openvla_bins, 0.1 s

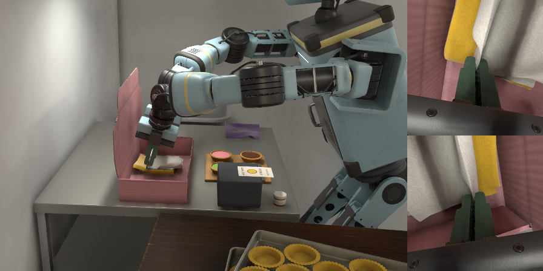R -154 34 1441, -29 93 21, -96 -28 -8, 3. L -158 72 1336, -29 85 43, 96 29 7, 3. Base. Camera 580, 3 -94 -35

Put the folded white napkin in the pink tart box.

127 129 128 127 127 130 5 127 128 128 128 127 130 7 128 128 128
